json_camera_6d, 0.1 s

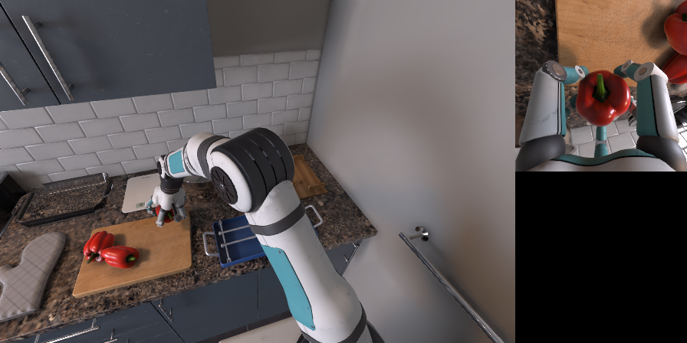R -331 149 828, -34 66 67, -85 -52 8, 69, tips 0 -43 147, 41 -13 146, 24 32 146, -25 35 147, -38 -12 146. Base. Head -16 41. Camera 1677, 0 -75 -66
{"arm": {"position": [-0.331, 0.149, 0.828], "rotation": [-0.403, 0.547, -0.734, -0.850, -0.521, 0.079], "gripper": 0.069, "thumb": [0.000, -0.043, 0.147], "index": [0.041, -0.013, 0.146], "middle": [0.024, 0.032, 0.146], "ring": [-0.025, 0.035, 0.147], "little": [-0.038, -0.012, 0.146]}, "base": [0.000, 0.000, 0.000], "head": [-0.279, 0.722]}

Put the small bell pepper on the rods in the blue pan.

{"arm": {"position": [-0.287, 0.135, 0.817], "rotation": [-0.387, 0.554, -0.737, -0.857, -0.511, 0.067], "gripper": 0.054, "thumb": [0.000, -0.033, 0.145], "index": [0.028, -0.011, 0.143], "middle": [0.017, 0.023, 0.143], "ring": [-0.018, 0.024, 0.143], "little": [-0.027, -0.008, 0.142]}, "base": [0.000, 0.000, 0.000], "head": [-0.278, 0.722]}
